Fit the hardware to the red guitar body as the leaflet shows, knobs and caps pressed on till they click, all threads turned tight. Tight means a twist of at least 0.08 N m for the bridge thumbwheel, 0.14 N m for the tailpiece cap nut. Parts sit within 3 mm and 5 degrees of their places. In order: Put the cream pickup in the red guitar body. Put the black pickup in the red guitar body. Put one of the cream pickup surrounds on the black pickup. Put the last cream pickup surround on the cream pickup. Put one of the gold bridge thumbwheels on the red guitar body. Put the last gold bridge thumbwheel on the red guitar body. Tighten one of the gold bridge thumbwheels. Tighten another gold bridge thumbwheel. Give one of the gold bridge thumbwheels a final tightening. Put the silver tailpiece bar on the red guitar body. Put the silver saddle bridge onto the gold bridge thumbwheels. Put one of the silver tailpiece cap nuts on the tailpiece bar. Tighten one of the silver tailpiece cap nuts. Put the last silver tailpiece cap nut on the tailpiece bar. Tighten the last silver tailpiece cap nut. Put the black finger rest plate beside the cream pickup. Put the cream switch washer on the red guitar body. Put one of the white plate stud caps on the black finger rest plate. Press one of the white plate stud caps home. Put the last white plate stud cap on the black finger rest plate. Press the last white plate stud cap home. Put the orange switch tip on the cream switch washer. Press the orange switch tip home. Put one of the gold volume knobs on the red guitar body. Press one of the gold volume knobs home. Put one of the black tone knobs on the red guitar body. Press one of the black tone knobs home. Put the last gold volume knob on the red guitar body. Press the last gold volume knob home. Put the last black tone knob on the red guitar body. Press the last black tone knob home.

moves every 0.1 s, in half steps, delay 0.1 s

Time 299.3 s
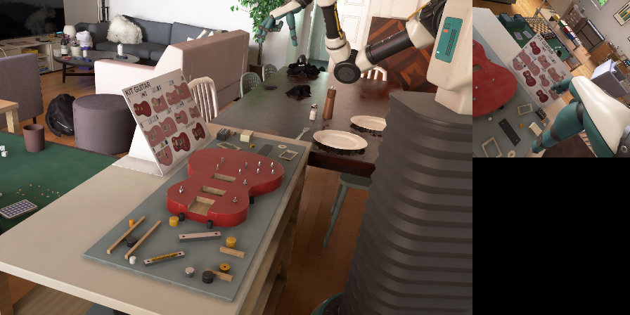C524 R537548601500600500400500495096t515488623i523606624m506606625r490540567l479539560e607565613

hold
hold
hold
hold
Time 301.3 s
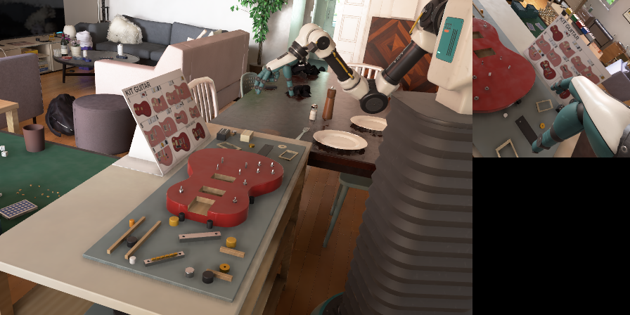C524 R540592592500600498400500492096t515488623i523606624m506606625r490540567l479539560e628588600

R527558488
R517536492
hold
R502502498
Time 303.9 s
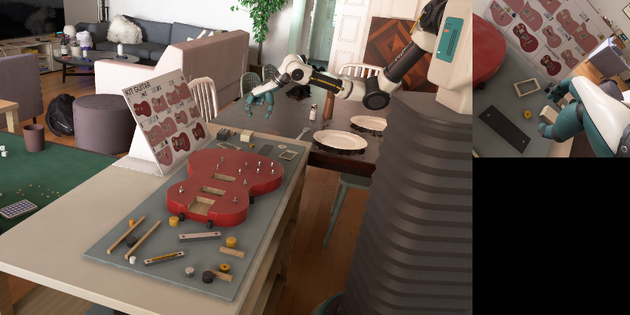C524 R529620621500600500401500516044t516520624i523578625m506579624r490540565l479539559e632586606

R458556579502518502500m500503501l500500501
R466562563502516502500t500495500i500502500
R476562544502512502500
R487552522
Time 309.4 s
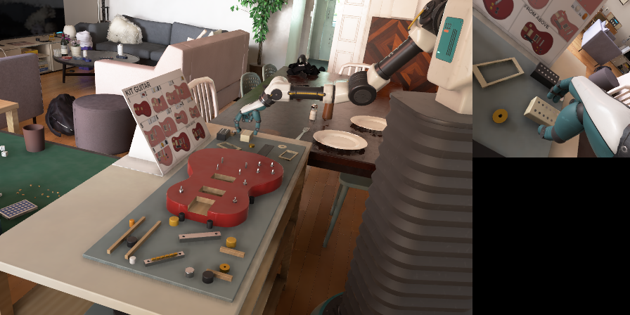C524 R522644639500600500404500528053t515513625i524581625m507581625r490540566l479539560e618582603

hold
hold
hold
Rt500505500i500495500m500495500
hold
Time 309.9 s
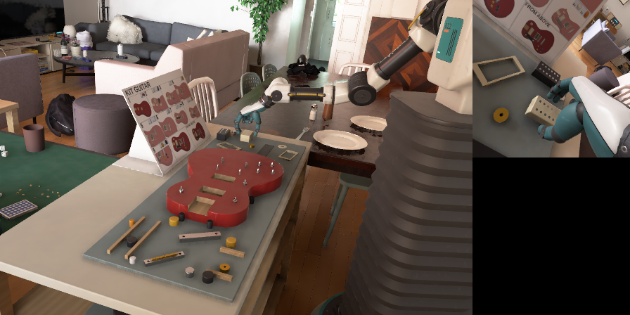C524 R522645639500600500404500528053t515513625i524581625m507581625r490540566l479539560e618582602

Rt500505500i500495500m500495500
Rt500504500i500495500m500495500
Rt500504500i500495500m500496500
Rt500504500i500495500m500495500
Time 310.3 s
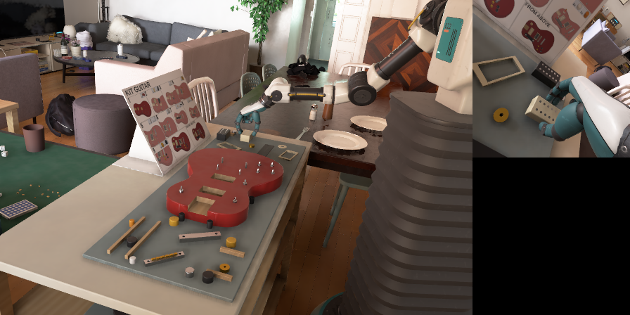C524 R522645639500600500404500528039t515519625i524574625m507573625r490540566l479539560e618582602

Rt500505500i500495500m500495500
R502496498t500501500i500499500m499500500
Rt501507498i500498499m500498499r500500499l500500499
Rt501514497i499495499m500495498r500500497l501500497
Rt501518495i499492498m500492497
Rt501516496r500500497l501501497
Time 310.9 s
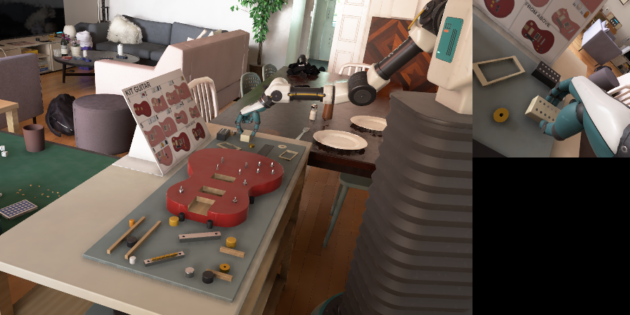C524 R522645639500600500404500528034t515522624i524571625m506571625r490540565l479539558e618582602

R502488498t501516496i499491498m499491497r500500497
R502476498m500492498r500500497l500500498
R501456496r500500497l500500498
R501434492500498500500m500492498r500500497l500500498
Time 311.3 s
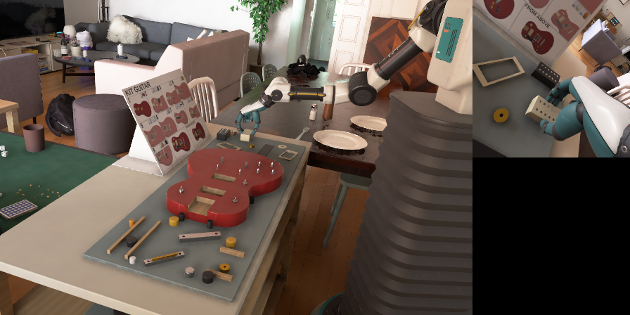C524 R522643639500600500404500528033t515523624i523571625m506571625r490540561l479540555e619582603

R498418474500490500500
R497410450500478500500r500501498l500501498
R495426420500466500500
R494452396500454498500
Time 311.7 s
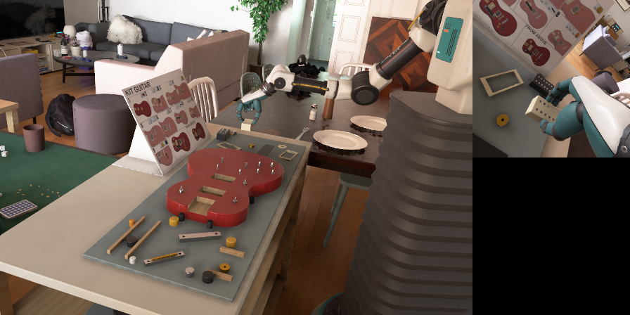C524 R521630634500600500402500521033t515523624i523571625m507571625r490540558l479540553e622582606

R492478382500448498500r500501499l500501499
R489488380500448500500
R491494378498448500500
R491496378498446500500r499501499
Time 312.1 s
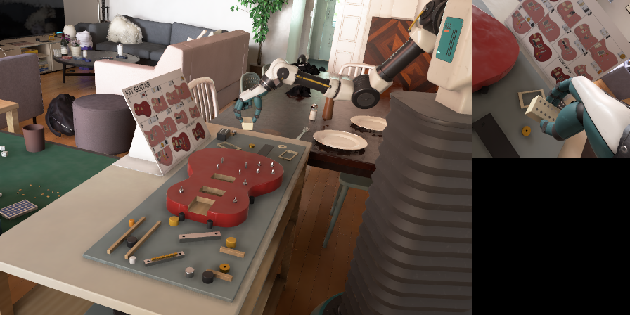C524 R519624613500600501401500489033t515523624i523571625m507571625r490541557l478542551e620584599

R491496378500446500500
R491496378500446500500
R491496380500448500500
R491496380498448500500
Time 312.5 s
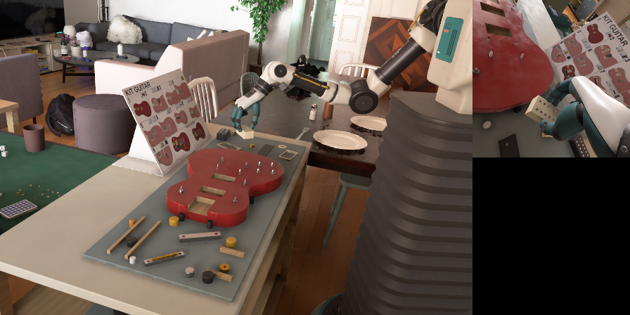C524 R517624589500600501411501454033t515523624i523571625m507571625r490542556l478542551e615586587

R492496386498450500500
R493494394500454500500
R496494414500462500500
R497496438500472500500
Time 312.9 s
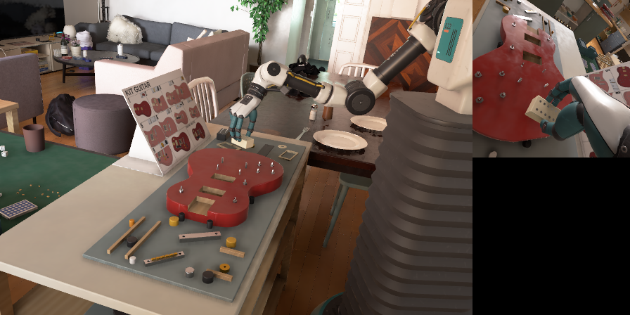C524 R515624567500600500432500427033t515523624i523571625m507571625r490542556l478542551e607583574

R499496464500484500500
hold
R503496495
hold
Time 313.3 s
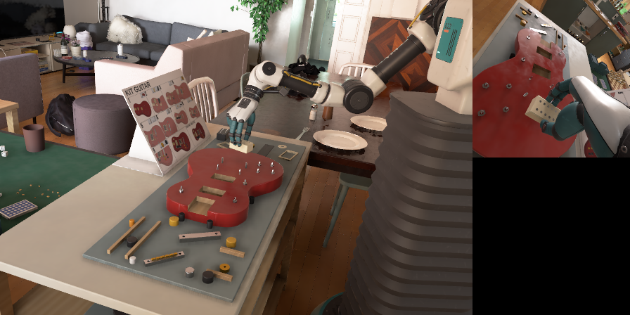C524 R514624558500600501443500418033t515523624i523571625m507571625r490542556l478542551e604581569

R502496498
B501500501
B504502510
B511506526
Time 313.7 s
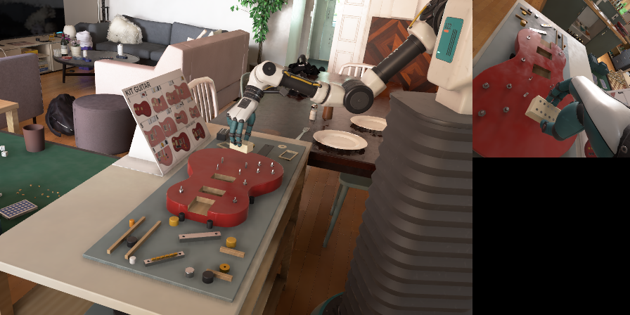C524 R514624558500600500443500418033t515523624i523571625m507571625r490542556l478542551e603581569

B518510543
B523513555
B526515562
B526516563
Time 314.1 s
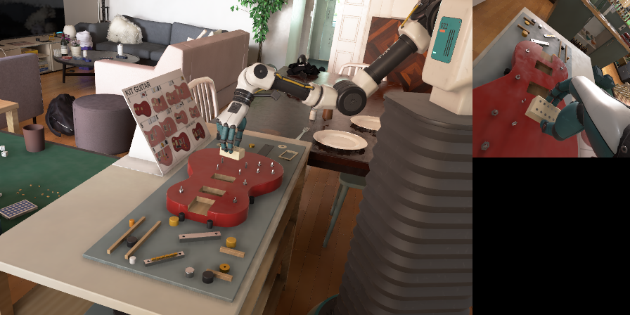C524 R505624537500600500452500412033t515523624i523571625m507571625r490542556l478542551e592581558

B523514557
B518511545
B512506528
hold
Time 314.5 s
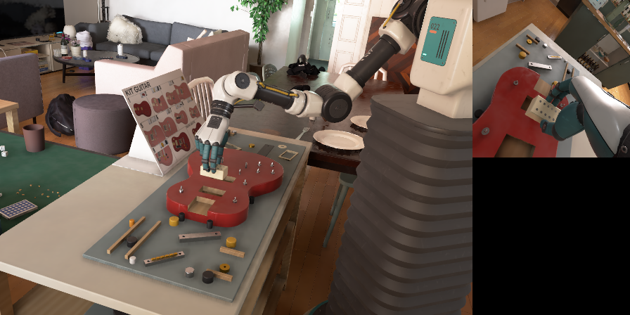C524 R494624503500600501468501405033t515523624i523571625m507571625r490542556l478542551e578581540

hold
hold
hold
hold
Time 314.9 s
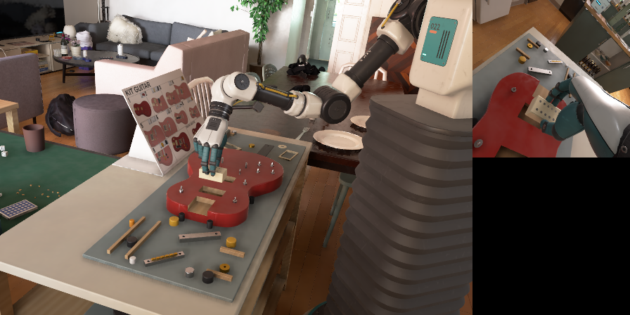C524 R494624501500600500469500405033t515523624i523571625m507571625r490542556l478542551e576582538

hold
hold
hold
hold
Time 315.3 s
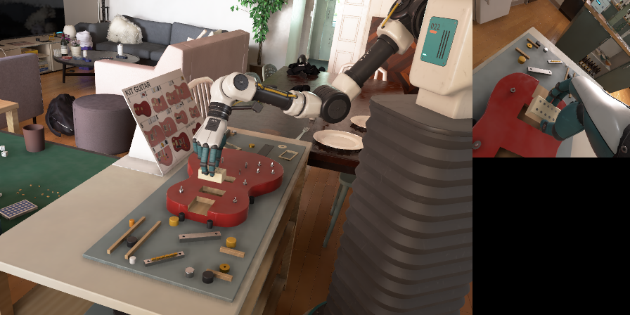C524 R493624500500600500469500405033t515523624i523571625m507571625r490542556l478542551e576581538

hold
hold
R504512497
R504526497
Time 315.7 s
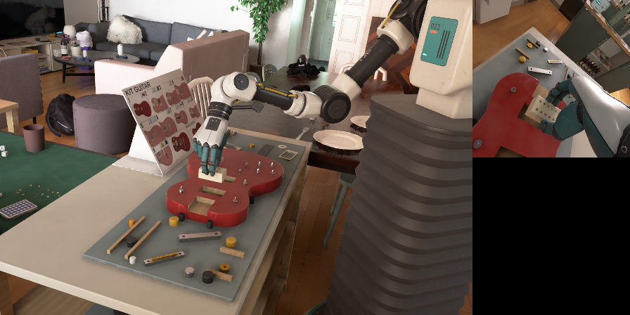C524 R494624501500600500469500405033t515523624i523571625m507571625r490542556l478542551e576581538

R506538499
R506534499
R506522499500498500500m499491497r500501499
hold
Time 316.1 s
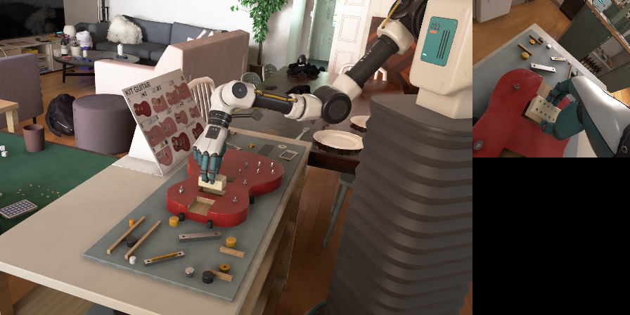C524 R494631501500600500469500405033t515523624i523571625m507571625r490542556l478542551e577582538

hold
hold
R504496499493500507500
R504498501488500514500
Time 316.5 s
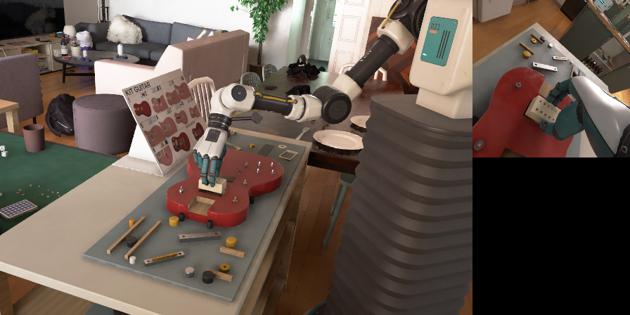C524 R494632500500600500470500405033t515523624i523571625m506571625r490543556l478542551e576582538

R506500503484500516500
R506500503486500514500
R504502501
R504504499
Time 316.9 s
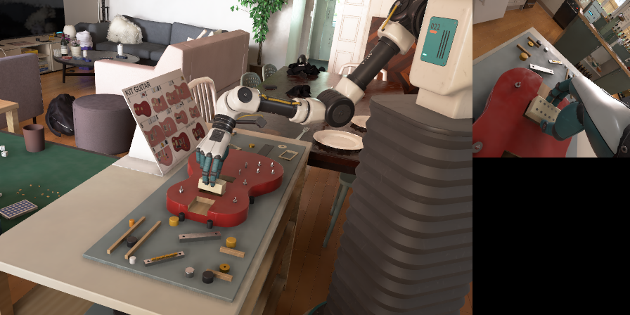C524 R494633501491599491471489405033t515523624i523571625m506571625r490543556l478542551e581586542

R506502497
R508500499
hold
R504496501504500497500
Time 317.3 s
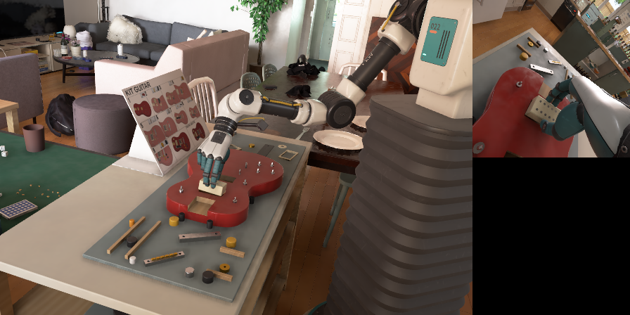C524 R495634501490599490471488405033t515523624i523571625m506571625r490543556l478542551e582586543

R500498498509500493500
R497500494512500488500
R497504492512500486500
R497504494510500488500
